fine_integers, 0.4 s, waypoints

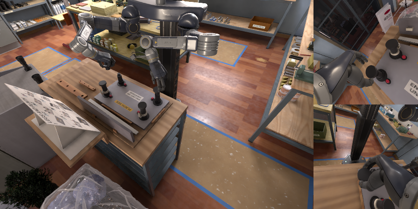R 396 -229 1029, -15 -22 -96, -75 66 -3, 41, tips 15 18 124, 24 74 125, 6 75 125, -10 43 56, -22 42 51. L 432 179 1030, 0 0 -100, -54 -84 0, 59, tips 15 -10 125, 24 -83 126, 6 -84 125, -10 -41 66, -21 -40 59. Base. Camera 1001 509 1605, -57 -34 -75, -48 88 -4
39607,-22927,102893,11883,-26501,1995,4128,1531,1791,12431,2389,7385,12540,618,7454,12517,-1001,4292,5594,-2174,4173,5069,43199,17858,102951,-30130,8846,42,5860,1533,-1009,12451,2422,-8330,12560,616,-8408,12503,-993,-4051,6596,-2117,-3957,5921,0,0,0

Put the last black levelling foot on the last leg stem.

39054,-18372,102623,11938,-25288,2358,2645,1616,3276,12159,2296,6654,12429,618,6632,12321,-1014,4317,5583,-2133,4174,5059,43170,17825,102989,-30125,8843,41,5903,1539,-980,12451,2420,-8321,12557,614,-8426,12506,-996,-4055,6612,-2087,-3959,5921,13,4,1
